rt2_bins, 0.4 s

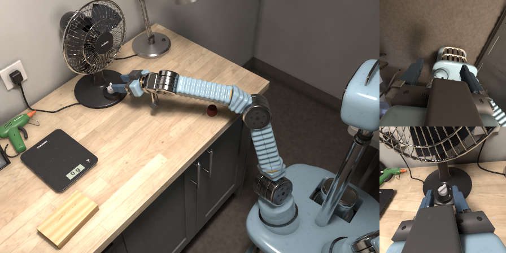R 247 -792 1001, 19 -89 -41, -98 -20 0, 48. L 425 202 932, 0 0 -100, 0 -100 0, 94. Camera 899 99 2006, -49 -42 -76, -64 76 -1

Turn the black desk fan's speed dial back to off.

0 136 103 108 130 128 96 125 128 128 128 128 128 128 0
